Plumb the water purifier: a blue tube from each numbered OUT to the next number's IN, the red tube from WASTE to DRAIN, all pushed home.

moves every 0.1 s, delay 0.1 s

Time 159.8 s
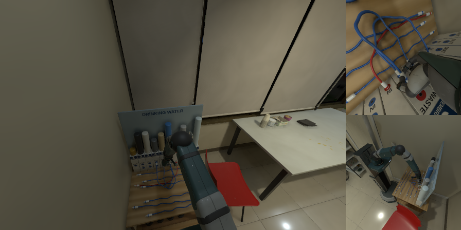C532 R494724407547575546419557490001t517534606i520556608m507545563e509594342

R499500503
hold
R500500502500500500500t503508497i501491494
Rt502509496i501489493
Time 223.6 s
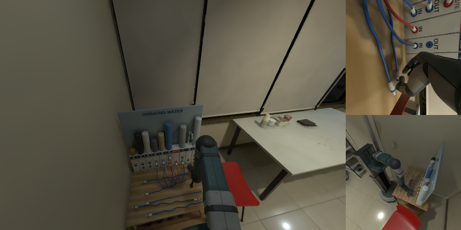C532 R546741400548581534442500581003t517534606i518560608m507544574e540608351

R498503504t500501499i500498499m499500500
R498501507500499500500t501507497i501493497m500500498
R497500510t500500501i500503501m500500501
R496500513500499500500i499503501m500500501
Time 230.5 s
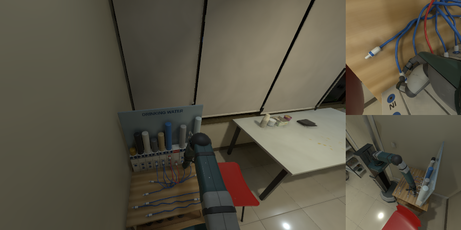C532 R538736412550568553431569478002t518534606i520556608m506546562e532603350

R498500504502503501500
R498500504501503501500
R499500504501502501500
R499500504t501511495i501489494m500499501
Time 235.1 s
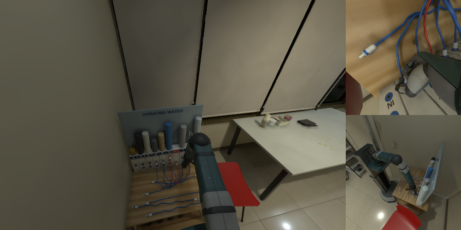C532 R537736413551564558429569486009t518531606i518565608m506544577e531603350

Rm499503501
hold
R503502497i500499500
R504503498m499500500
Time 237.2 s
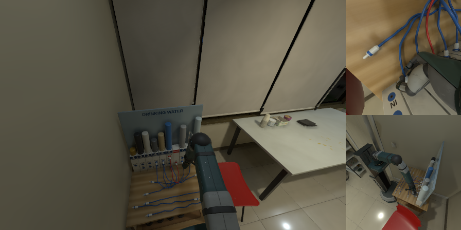C532 R538736413551564558429569486000t518535606i518558608m506543574e532603350

Rt500501500
Rt500502500i501495499
Rt500503500i501495499
Rt500504500
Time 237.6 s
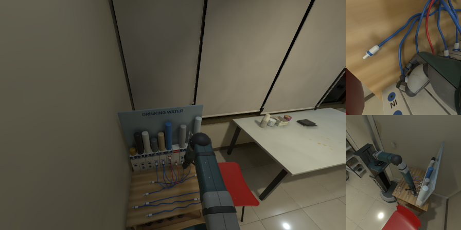C532 R538736413551564558429569486000t518536606i519554609m506544574e532603350

Rt500502499i500496498
Rt500508495i501491494m500500497
Rt501514492i502486490
Rt502515491i504485489m500500497
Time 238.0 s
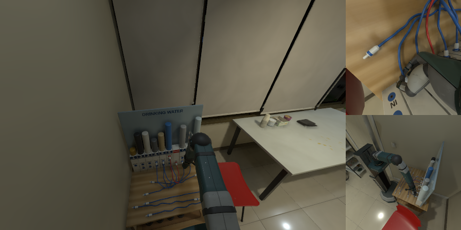C532 R538736413551564558429569486000t518536606i519553609m506544573e532603350

R501501500t501513493i503487491m500500497
R501501501t500509496i501490495m500500497
R500500504t500507497i501492496m500500497
R499499507m500500497
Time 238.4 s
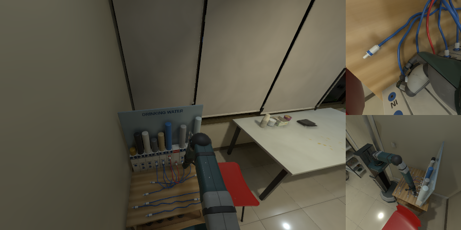C532 R538737413551564557429569486000t519537606i522553608m506544569e532603350

R498499511m500500497
R498498515t500509496i502490495m500500497
R498497518t500511495i502489494m500500497
R499497520t500512495i502488494m500500497
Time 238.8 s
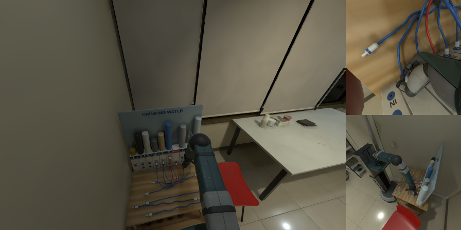C532 R538737416551564557429569485000t519536605i519552607m506544566e532605351

R499497519t500513494i502487493
R499497514t501514494i502486492m500501498
R500498505
R501499496
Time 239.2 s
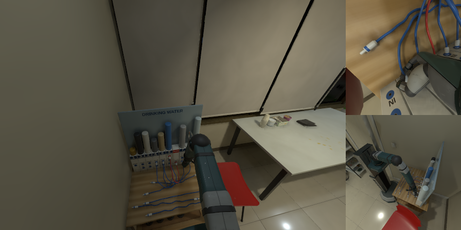C532 R537737417551564557429569486000t519537604i520552607m506544563e532605351

R502500496
R501500498
R501500499
R501500499500500500500
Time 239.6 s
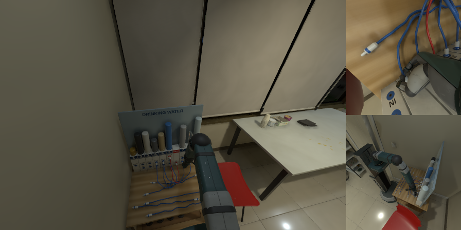C532 R538737414551564558429569486000t518537605i519553608m506545563e532604350

Rt501513494i503487493
R501500499t500509496i502491495
hold
Rt500505498i501496497m500500502
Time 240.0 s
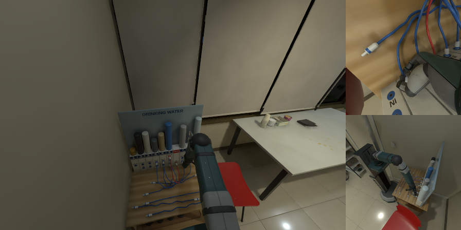C532 R538737414551564558429569486000t518536606i519553608m506545563e532604350

Rt500498500i500505499m500500505
R500500500t500492501i499511499m500497508
Rt499491502i498512499m500499509
hold
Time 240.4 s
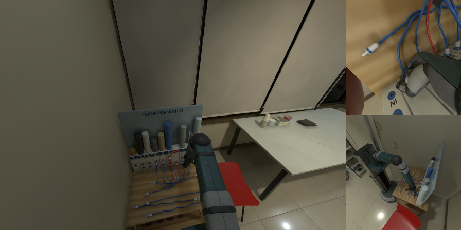C532 R538737414551564558429569486004t518533606i518560607m506543569e532604350

R499500500t499497500i499505501m500501504
hold
Rt500500499
hold
R499499499
R499496497
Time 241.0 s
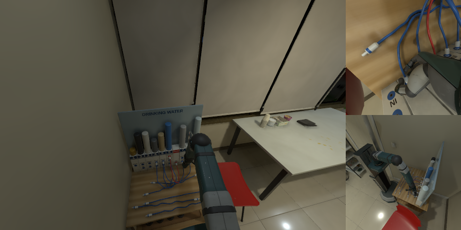C532 R538737415551564558429569486012t517528606i517567608m506544574e532604350

R498491495
R497483492i500499500
R496477490502503502500
R499477489506512506500
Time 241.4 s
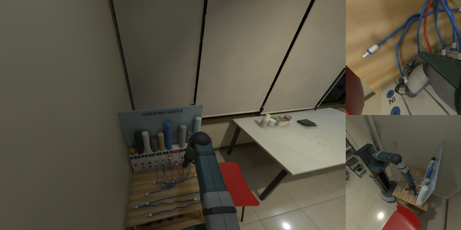C532 R538733412551564558429569486012t517528606i517567608m506544574e532600349

R504481488509522510500i500500499
R510492484512529515500
R515502481514533518500
R517507479515534521500
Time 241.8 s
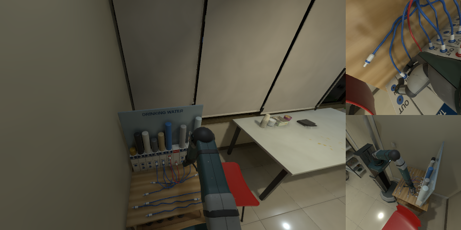C532 R539725408556564552421561510011t517528606i517566608m506544574e533591346

R517509479516534522500
R516511481515530522500i500500501
R514513483514526520500
R511514486512521517500
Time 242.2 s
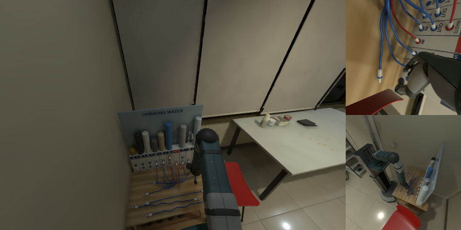C532 R546729398558572538425528560011t517528606i517566607m506544574e539595348

R508514490510516514500
R506512493507512511500
R504509496505508507500
R502505498503504504500
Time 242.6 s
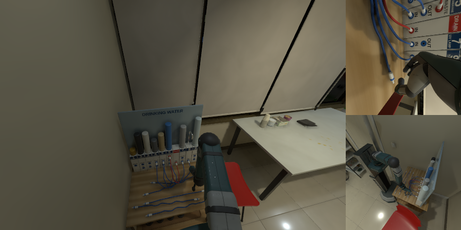C532 R550736393549580534445498583011t517528606i517566608m506544574e543603350

hold
hold
hold
R501507500
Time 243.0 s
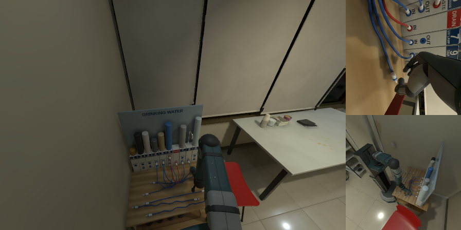C532 R550737392547581535448494585011t517528606i517566608m506544574e543606350

R501514500
R500516500
R500514500
R500510500
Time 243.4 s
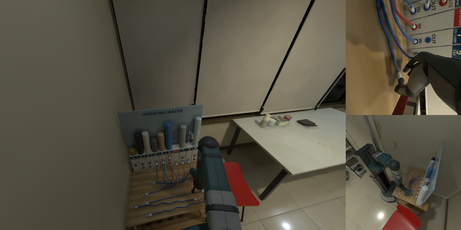C532 R550742392548581535448494585011t517528606i517566608m506544574e543610351

R500507500
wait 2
Ri500499499
Rt502500501
Rt502504501i501495500
hold
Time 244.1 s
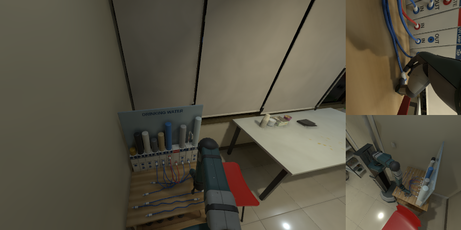C532 R550744392548581535448494585011t516529606i517565607m506544574e543613352

Rt501504500i500495500
Rt501503500i500495500
Ri500495500
Rt501502500i501495500
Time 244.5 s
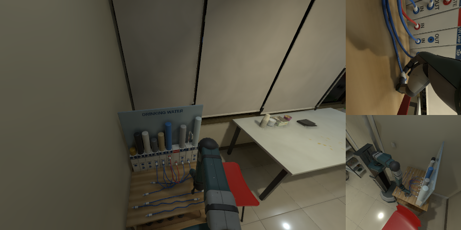C532 R550744392548581535448494585005t516532606i518560608m506544574e543613352

Rt501500500i501495500
Rt501502499i501496498
Rt502510495i502490494m500500497
Rt502517491i503484490
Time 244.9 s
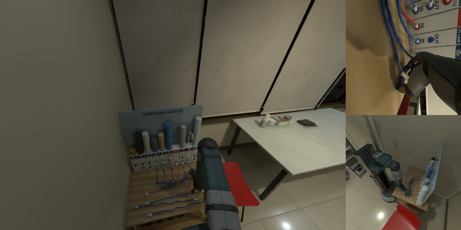C532 R550744392547581535448494585003t517533606i519557608m506544574e543613352

Rt503518490i504483489m500500497
R500498500i503483489m500500497
R500492500t503518490m500500497
R500484500499499498500t502517490i503484490m500500497
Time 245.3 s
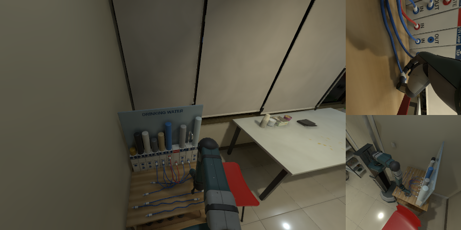C532 R550744392547581535448494585002t517534606i518557608m506544571e543613352

R499477501497496496500t501513493i502488493m500500497
R493474504493490492500t501509496i501491496m500500497
R487475507489484487500m500500497
R480478510486477483500m500500497
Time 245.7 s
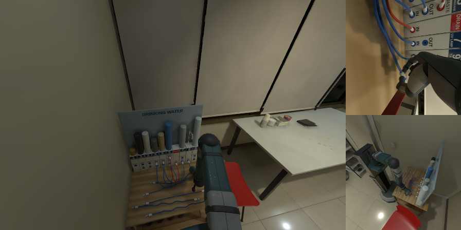C532 R549735393550579534442502581001t517534606i520556608m506544567e542602350

R476481512484473481500t502510495i502490494
R474483513484470481500i502491494m500501498
R473483513484469482500t502511494i502489493
R472484513484469483500t502513493i500488492
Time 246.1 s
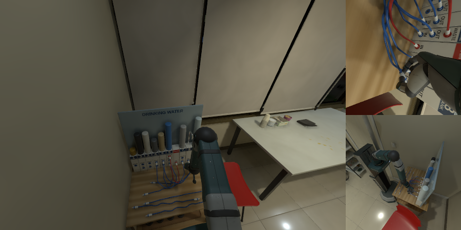C532 R540727398557572538421536550001t517534606i521556608m506544564e534590346

R473486513485469485500t502515492i500486491
R476491512486471487500t503516491i498486490
R479496510488475489500t504517490i501483488
R484504509491480492500
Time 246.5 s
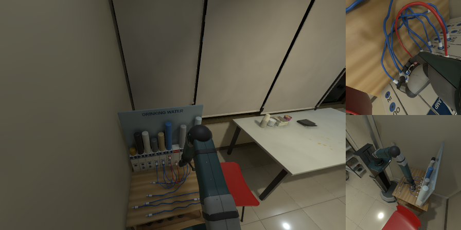C532 R529721404554569549421561502001t517535606i520556608m506545563e527586343

R490510509493485495500
R495509509496492497500
R497504508t501514493i503486491m500500499
R498501505500499500500t500510495i502490494m500501498
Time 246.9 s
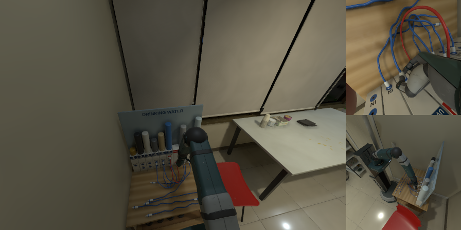C532 R524723408548570553429566477001t518535606i519556608m506545563e525591345

Rt500507496i502492495m500501499
hold
Rm500500501
hold
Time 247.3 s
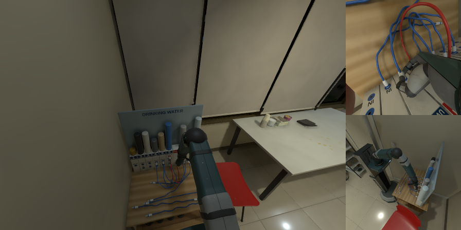C532 R524724409548570554429567477002t518534606i519556608m506546562e524592345

hold
hold
hold
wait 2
R500500501499501500500
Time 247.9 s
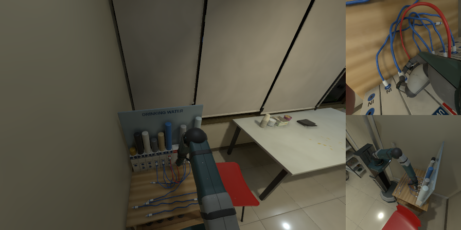C532 R523724409548570554429567477001t518534606i520556608m506546562e524592345

R500500502499502501500
R499500502499503501500
R499500502499504501500
R499500503499504501500
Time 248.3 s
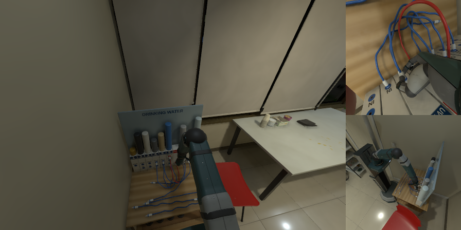C532 R523724410549571551428566479001t518534606i520556608m506546562e524592346

R499499503498504501500
R499499503498504501500
R499500503499503501500
R500500502499502501500
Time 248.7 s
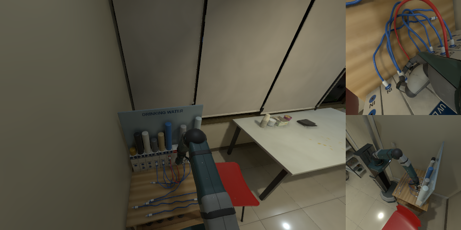C532 R523724411551572546426564482001t518534606i520556608m506546562e524593346

R500500501499502500500
hold
hold
hold
R500500500501500500500
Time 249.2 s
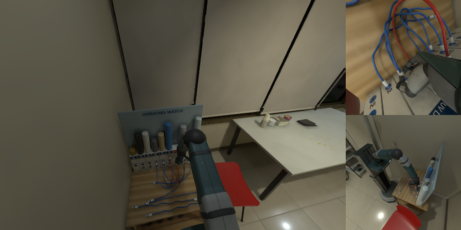C532 R523724411552573545425564482001t518534606i520556608m506546562e524594346

R500500501
R499500502
R499500503
R499499504
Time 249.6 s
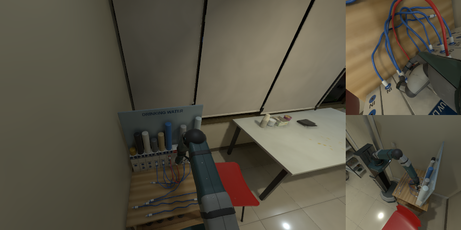C532 R523724412552573545425564483001t518534606i520556608m506546562e524594346

R500499504
R500500503
hold
Rt500509496i501489493
